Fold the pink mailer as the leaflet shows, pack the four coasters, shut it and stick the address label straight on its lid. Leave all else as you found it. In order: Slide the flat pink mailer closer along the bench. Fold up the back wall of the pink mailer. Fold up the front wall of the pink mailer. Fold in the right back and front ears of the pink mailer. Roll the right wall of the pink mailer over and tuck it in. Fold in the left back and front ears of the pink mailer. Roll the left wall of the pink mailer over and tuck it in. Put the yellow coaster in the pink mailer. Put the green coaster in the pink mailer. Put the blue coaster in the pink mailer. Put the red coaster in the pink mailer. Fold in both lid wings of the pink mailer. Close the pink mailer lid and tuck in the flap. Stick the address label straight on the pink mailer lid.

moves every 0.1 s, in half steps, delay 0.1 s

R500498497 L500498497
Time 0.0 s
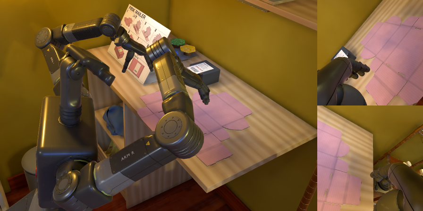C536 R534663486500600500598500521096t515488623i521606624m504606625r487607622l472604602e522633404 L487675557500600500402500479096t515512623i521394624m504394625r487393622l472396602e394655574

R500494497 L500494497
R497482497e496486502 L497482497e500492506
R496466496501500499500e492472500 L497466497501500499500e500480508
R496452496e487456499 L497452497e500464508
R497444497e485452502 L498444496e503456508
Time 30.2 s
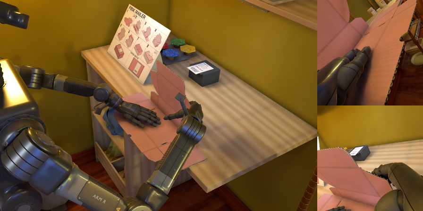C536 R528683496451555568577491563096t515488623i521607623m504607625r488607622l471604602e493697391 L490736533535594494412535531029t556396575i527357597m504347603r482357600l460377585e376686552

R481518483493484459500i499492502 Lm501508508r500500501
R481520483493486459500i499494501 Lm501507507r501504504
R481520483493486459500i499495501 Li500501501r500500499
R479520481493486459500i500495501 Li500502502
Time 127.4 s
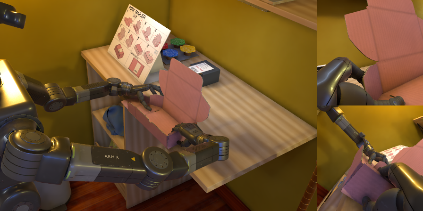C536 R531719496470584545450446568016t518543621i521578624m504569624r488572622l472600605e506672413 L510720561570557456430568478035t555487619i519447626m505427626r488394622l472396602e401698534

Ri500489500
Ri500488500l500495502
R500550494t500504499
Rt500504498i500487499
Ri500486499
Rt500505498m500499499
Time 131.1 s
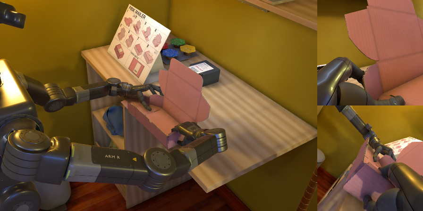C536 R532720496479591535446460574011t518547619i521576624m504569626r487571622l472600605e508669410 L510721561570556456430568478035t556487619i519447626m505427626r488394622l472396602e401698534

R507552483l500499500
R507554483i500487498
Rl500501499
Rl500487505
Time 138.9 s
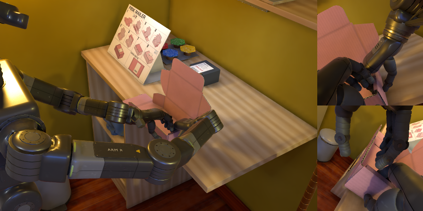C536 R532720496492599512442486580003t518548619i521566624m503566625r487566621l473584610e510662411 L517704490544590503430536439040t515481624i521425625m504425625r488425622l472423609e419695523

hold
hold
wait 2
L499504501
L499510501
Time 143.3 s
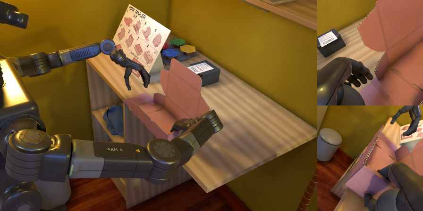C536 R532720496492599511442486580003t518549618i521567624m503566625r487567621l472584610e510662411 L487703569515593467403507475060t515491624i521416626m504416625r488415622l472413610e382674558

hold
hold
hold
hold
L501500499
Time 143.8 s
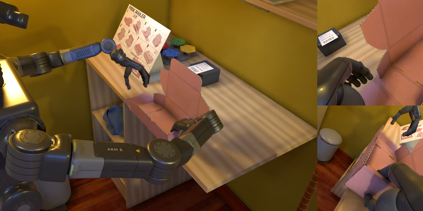C536 R532720496492599512442486580003t518549618i521567624m503566625r487567621l472584610e510662411 L487703570514593467403506476060t515491624i521416626m504416625r488415622l472413610e383674558

L501500496
hold
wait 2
R494520495496498499500
R493518493
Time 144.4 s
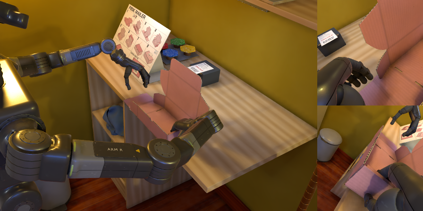C536 R532720496492599512442486580003t518549618i521567624m503566625r487567621l472584610e510662411 L487704569514593467403506476060t515491624i521416626m504416625r488415622l472413610e383674558

R490516491496496499500
R488514489496496499500
R488512489t503522487i500486496m501486495l500499500
hold
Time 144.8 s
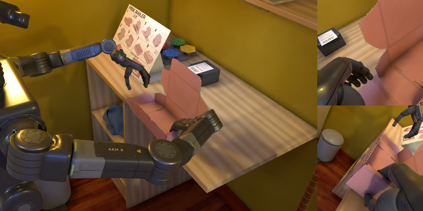C536 R531720496492599511440487579002t518550618i521568624m503566625r487566621l472584610e511662410 L487704570514593467403506476060t515491624i521416626m504416625r488415622l472413610e383674558

R495514493497498500500
hold
hold
hold
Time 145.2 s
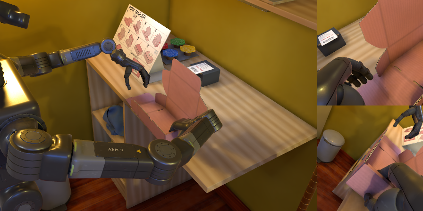C536 R530720495492599511440487579002t518550618i521568624m503566625r487566621l473583610e511662410 L487704570514593467403506476060t515491624i521416626m504416625r488415622l472413610e383674558

R498510493
R498508496
R500506497
R500504497
R500504497499494499500
R500504497499490499500
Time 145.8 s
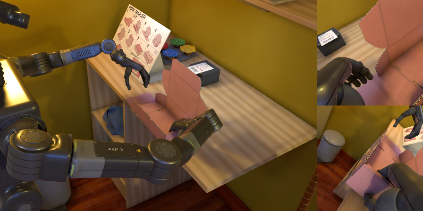C536 R530720496492599510439487579002t518550619i521568624m503566625r487565621l473583610e510662410 L487704570514593467403506476060t515491624i521416626m504416625r488415622l472413610e383674558

hold
R499504499499496499500
R498504496t500522487i499485495r500498500l500499500
hold
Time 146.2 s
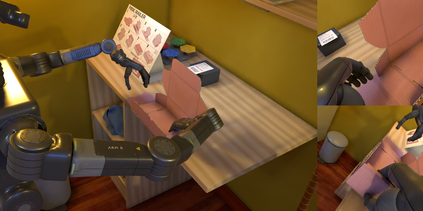C536 R530720496492599510436487576002t519550619i521568624m503565625r487564620l473583610e510662413 L487704570514593467403506476060t515491624i521416626m504416625r488415622l472413610e383674558

hold
Ri500484495m501486495l500499500
hold
L514502505505498507500
L543512514511492518500
L568518523517488529500
L579522525520484534500
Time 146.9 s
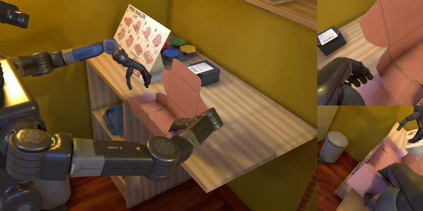C536 R530720496492599510436487576002t518550619i520568624m503565626r487564621l473581610e510662413 L489705571511595470403502474060t515491624i521416626m504416625r488415622l472413610e387673558

L571526523522486533500
L556536515519488527500
L534550507512492519500
L514560496
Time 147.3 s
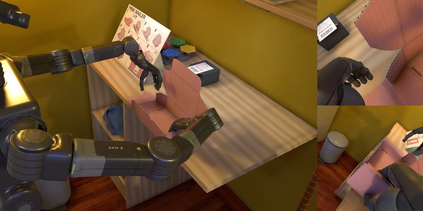C536 R530720496492599510436487575002t519550619i520568624m503565626r487564621l473581610e510662413 L502710576493598481407486465060t515491624i521416626m504416625r488415622l472413610e409666552

L498554490503498503500e502516491
L485530487
Rt499522487l500499500 L479508487501498499500
L472502486500496500500m500500501
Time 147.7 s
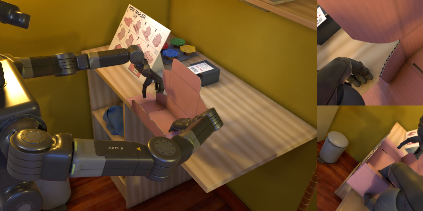C536 R530720496492599510436487575002t519550619i520568624m503565626r487564621l473581610e510662413 L504719575489598484409484463060t515491624i521416626m504416625r488415622l472413610e412668550

L469502486500494500500
L469502486499492501500
L468502488499490501500m499501501
L467502486499490501500
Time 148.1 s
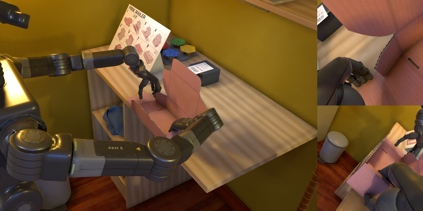C536 R530720496492599510436487575002t518550619i520568624m503565626r487564621l472580609e510662413 L499719573491598484410485460061t515491624i521416626m504414625r488415622l472413610e405670553

L474500493496492496500
L491494508491500486500m500503500
L504486520486504477500
L510480528486506471500
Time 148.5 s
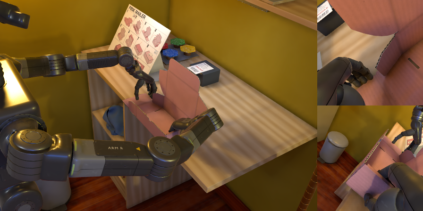C536 R530720496492599510436487575002t518550619i520568624m503565626r487565621l472580610e510662413 L495719572495598482411487456061t515491624i521416626m504415626r488415622l472413610e399672555

L510480522490506475500m500500499
L505488512494504486500m500499500
hold
hold
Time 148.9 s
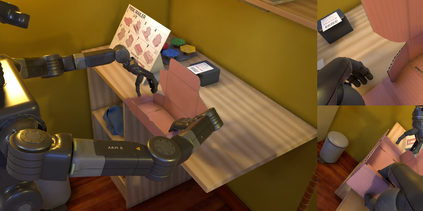C536 R530720496492599510436487575002t518550619i520568624m503565626r487565621l472580610e510662413 L498716576508596475408498460060t515491624i521416626m504416625r488415622l472413610e396674555

hold
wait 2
L498496496
hold
Rt499523486i501484495m502485494l500499500
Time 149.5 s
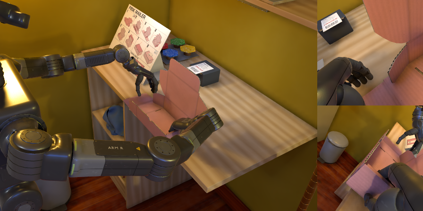C536 R530720496492599510436487575002t518550619i520568624m503565626r487565621l472580610e510662413 L498716576509596474408498460060t515491624i521416626m504416626r488415622l472413610e396674555

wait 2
L498496490506502511500
L493496483511502521500
L495496479514504529500
L492500482514504529500
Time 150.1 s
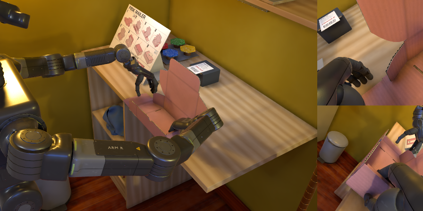C536 R530720496492599510436487576002t518550619i521568624m504565626r487565621l472580609e510662413 L497716575503597477408493461060t515491624i521416626m504416626r488415622l472413610e398672555

L493502483513504525500
L491508486510504519500
L491514489
L491518492
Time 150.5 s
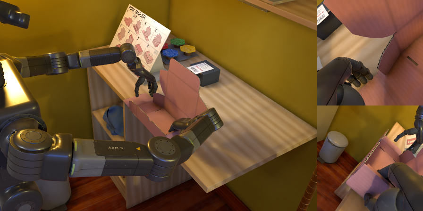C536 R530720496492599510436487576002t518550619i521568624m504565626r487565621l472580609e510662413 L495717572486598485409482462060t515491624i521416626m504416626r488415622l472413610e402670554

L494512495
L494508495
L487506491499496501500
L477506487499492501500
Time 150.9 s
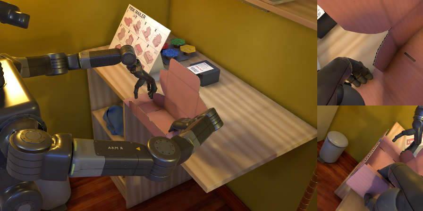C536 R530720496492599510436487576002t518550619i521568624m504565626r487565621l472580609e510662413 L494719572485598486409481462060t515491624i521416626m504415625r488415622l472413610e402670554

L469506483499490501500
L468506485497490503500
L478506489
L487502494m501502501
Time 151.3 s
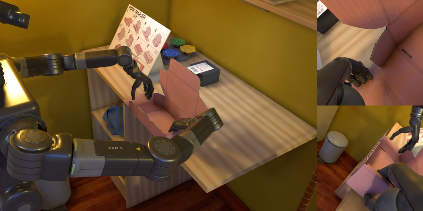C536 R530720496492599510436487576002t518550619i521568624m504565626r487565621l472580609e510662413 L490719570487598486411482457061t515491624i521416626m504415625r488415622l472413610e397672556

L494486498
L497470500497500500500e499482507
L506464511492500488500m500501500
L513474525486500474500
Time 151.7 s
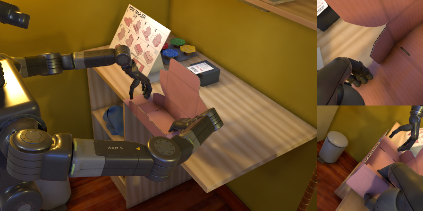C536 R530720496492599510436487576002t518550619i521568624m504565626r487565621l472580609e510662413 L489717569486598485412480457060t515491624i521416626m505416626r488415622l472413610e396671556

L516486533481502464500m499499500
L516490536479502463500
L516490536481502461500
L516492533481502464500
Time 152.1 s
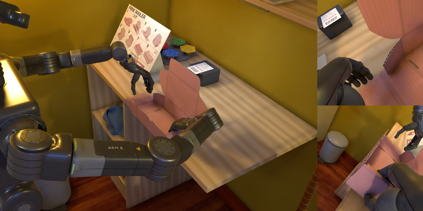C536 R530720496492599510436487576002t518550619i521568624m504565626r487565621l472580609e510662413 L493713574504597474409493459060t515491624i521416626m504416626r488415622l472413610e392672557

L510494522487502475500
hold
hold
L500498497
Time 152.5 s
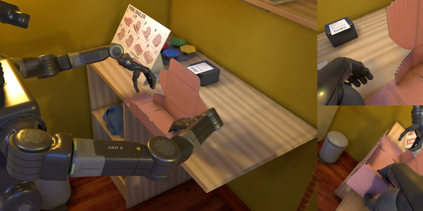C536 R530720496492599510436487576002t518550619i521568624m504565626r487565621l472580609e510662413 L495712579520592465408505461060t515491624i521416626m504416626r488415622l472413610e391675556

hold
R500498497500500500500
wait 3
Rt499521487i499486496m501486494r501498500l500499500
Rt499510495i500494499m500494498r500499500
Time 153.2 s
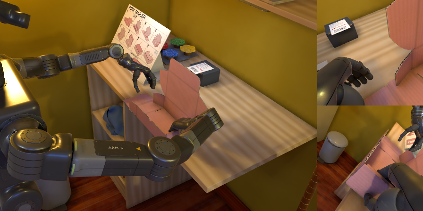C536 R530720496492599510436487575002t518549619i521568624m504565626r488565622l472579609e510662413 L496712579520592465408505460060t515491624i521416626m504416626r488415622l472413610e391675556

Rt500499500i501500500m499500500r499500500l500501500
Ri500501500m500501500r500501500l500502500
Rt500498500i500501500m501501500r500502500l500503500
Rt499498500i500502500m501502500r500503500l500503500
Rt499496501i500503500m500503500r500504500l500503500
Rt498480503i500511500m500508499r500509500l500509499
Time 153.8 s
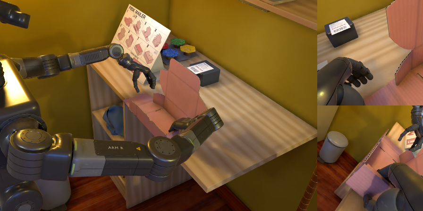C536 R531720496492599510436487576008t518547620i521571625m504568627r487567622l472582610e510662413 L496712579520592465408505460060t515491624i521416626m504416626r488415622l472413610e391675556

Rt498472505i500515501m500512499r500512500l500513497
Rt498470503i500519500m500515499r500517500l500514495
Rt499474501i500518500m500516499r500516500l500512494
Rt499480500i500512500m500514499r500515500l500509495
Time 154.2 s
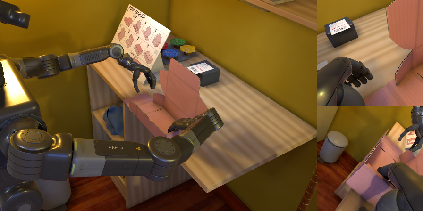C536 R530720496492599510436487576049t516520624i521587626m504581626r487581622l472596607e510662413 L496712579520592465408505460060t515491624i521416626m504416626r488415622l472413610e391675556

Rt500487500i500507500m500508500r500508500
Ri500501500l500502499
Ri500498500l500499501
Ri500496500l500498502
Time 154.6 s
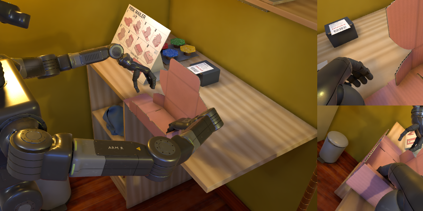C536 R530720496492599510436487576082t515500624i521600625m504594625r487595622l472604602e510662413 L496712579520592465408505460060t515491624i521416626m504416626r488415622l472413610e391675556

Ri500496500l500497502
Rl500497502
Rl500497501
R497490500l500497502
R496480502499500499500l500497501
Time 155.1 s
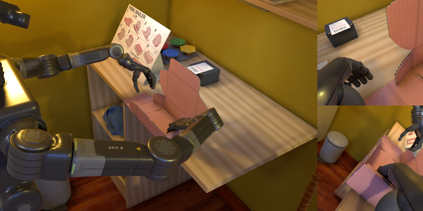C536 R531720496492599510436487576080t515499624i521595626m504594625r487595622l472600605e510662413 L496712579520592465408505460060t515491624i521416626m504416626r488415622l472413610e391675556

R495468503l500497502
R496462502
R494440500500510500500
R491416498499524499500
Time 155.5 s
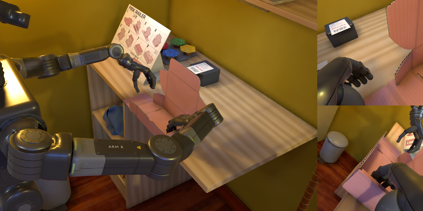C536 R530716497493599509436488576080t515499624i521595626m504594625r487595622l472597606e511660412 L496712579520592465408505460060t515491624i521416626m504416626r488415622l472413610e391675556

R484412497496536499500e522450445
R479428497494540500500
R476454500493540502500
R477470501493540502500
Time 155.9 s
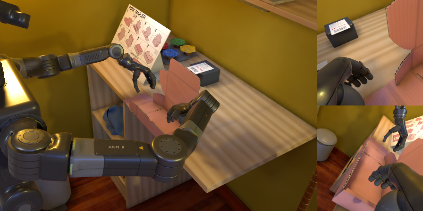C536 R527700497495600507454491588080t515499624i521595626m504594625r487595622l472596607e515650401 L496712579520592465408505460060t515491624i521416626m504416626r488415622l472413610e391675556

R482482502490540502500
R480488501490540502500
R480488501490540502500
R476490503490540502500e501460496
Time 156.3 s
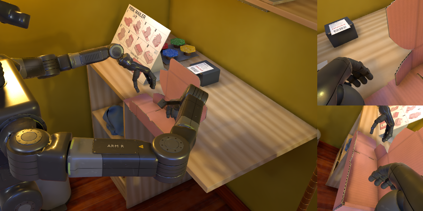C536 R524697497495600503476496597080t515499624i521595626m504594625r487595622l472596607e515646398 L496712579520592465408505460060t515491624i521416626m504416626r488415622l472413610e391675556

R476488503489540503500e500454503
R476490503489540503500
R476492503487540502500
R478492504489540501500
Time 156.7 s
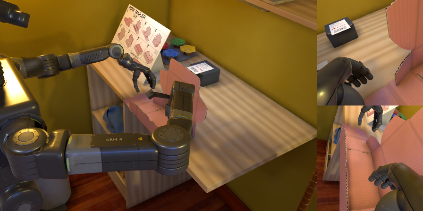C536 R520696498494600497501503600080t515499624i521595626m504594625r487595622l472596607e515638398 L496712579520592465408505460060t515491624i521416626m504416626r488415622l472413610e391674556

R479494503489540501500
R480496501490542502500
R480498501490542502500
R483498504490540502500
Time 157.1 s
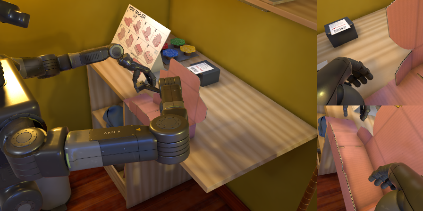C536 R516695498491599492527510596080t515499624i521595626m504594625r487595622l472596607e515633401 L496712579520592465408505460060t515491624i521416626m504416626r488415622l472413610e392674556

R485502502487540502500e491476537
R485504505489540503500
R481528507490532502500
R475558516494518500500
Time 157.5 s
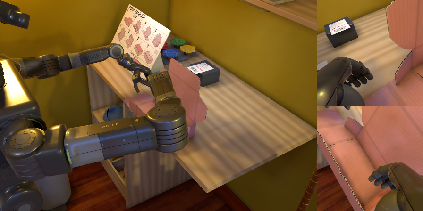C536 R513696499487598487551518584080t515499624i521595626m504594625r487595622l472596607e513628407 L496712579520592465408505460060t515491624i521416626m504416626r488415622l472413610e391675556

R478592518497506500500
R486608522e494556540
R495584514
R498544506
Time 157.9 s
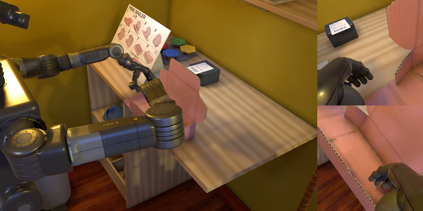C536 R509710503485598486558520579080t515499624i521595626m504594625r487595622l472596607e512635414 L495712579520592465408505460060t515491624i521416626m504416626r488415622l472413610e392675556

hold
hold
hold
hold
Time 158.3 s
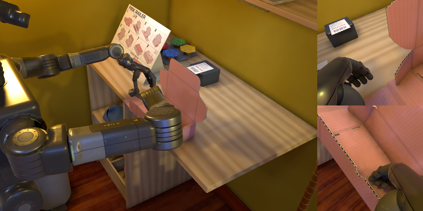C536 R509716504486598486558520579080t515499624i521595626m504594625r487595622l472596607e512638416 L496712579520592465408505460060t515491624i521416626m504416626r488415622l472413610e391674556

hold
R500496497
hold
R498494496
hold
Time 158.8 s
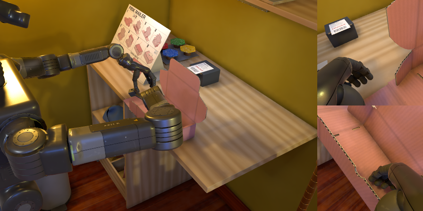C536 R509716504486598486557520579080t515499624i521595626m504594625r487595622l472596607e512638416 L496712579520592465408505460060t515491624i521416626m504416626r488415622l472413610e392674556

hold
hold
R513504509
R527508518500498500500
R524514518
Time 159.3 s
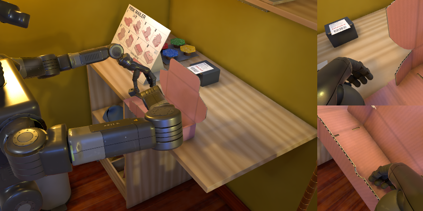C536 R510716504486598486557520579080t515499624i521595626m504594625r487595622l472596607e512638416 L496712579520592465408505460060t515491624i521416626m504416626r488415622l472413610e391674556

R513516509
R501512501
R498504496
R492502491m500502500
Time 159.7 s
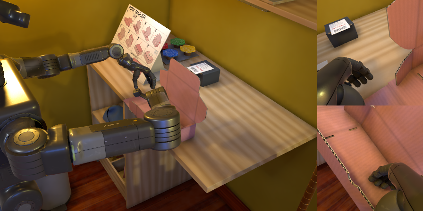C536 R513718507486598486557520580080t515499624i521595626m504593625r487595622l472596607e511641419 L496712579520592465408505460060t515491624i521416626m504416626r488415622l472413610e391674556

R485502487
R481502483
R479502484m501499501
R485502487
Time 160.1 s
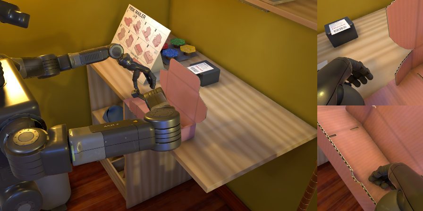C536 R511719506486598486557519580081t515499624i521595626m504596625r487595622l472596607e511640418 L496712579520592465408505460060t515491624i521416626m504416626r488415622l472413610e392674556

hold
Rm501498501
Rm500497501
hold
Rm500496501
hold
